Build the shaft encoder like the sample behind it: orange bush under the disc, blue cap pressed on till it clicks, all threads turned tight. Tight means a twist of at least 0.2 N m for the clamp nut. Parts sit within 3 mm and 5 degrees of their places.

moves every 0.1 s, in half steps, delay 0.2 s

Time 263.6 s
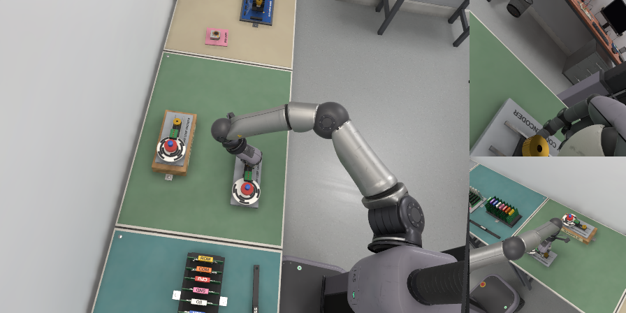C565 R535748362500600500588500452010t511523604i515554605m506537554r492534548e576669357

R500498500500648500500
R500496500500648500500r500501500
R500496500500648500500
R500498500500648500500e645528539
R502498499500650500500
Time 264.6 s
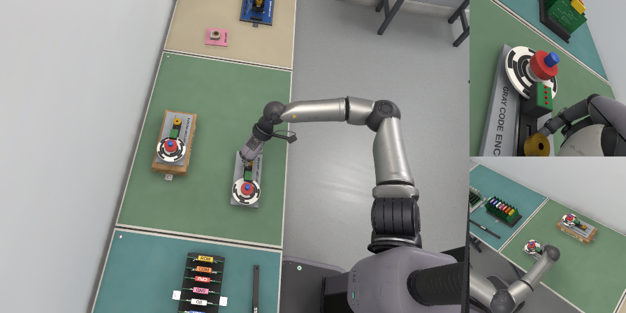C565 R535748363502600500421502439010t512524604i515556606m506538553r492536547e623690371

R497496497501562504500
Ri502480492
hold
Rt501520493i503482493
hold
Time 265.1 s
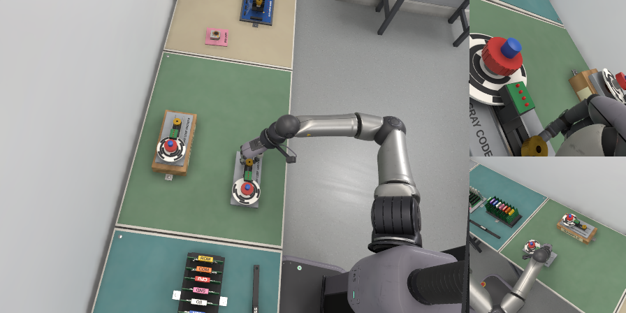C565 R535748363500600499403500477011t515522605i513554605m506537553r492536547e630700368

hold
R499498498500484500500t501512497i502488497
R499500498500462500500t500502500i500498500
R500500496502430499500t500499500i500501500
R500502496502402499500t500497500i500502500
R503500501500382500500t500496500i500503500
